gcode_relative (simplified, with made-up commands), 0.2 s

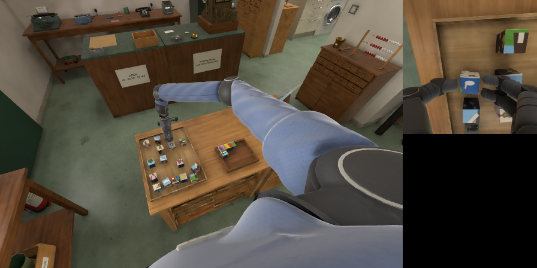R 892 -183 43, 1 0 -100, -98 21 0, 44, tips 0 -34 159, 15 33 161, -15 33 160. Base. Head -28 50. Camera 127 -42 958, 56 -30 -77, -47 -88 0

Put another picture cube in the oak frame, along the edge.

G91 G1 X-0.2 Y0.1 Z-0.3 A0.0 B0.0 C0.0 S36.7
M100 (thumb) 0.0 5.2 0.0
M100 (index) 0.0 -8.6 0.1
M100 (middle) 0.0 -8.6 0.1
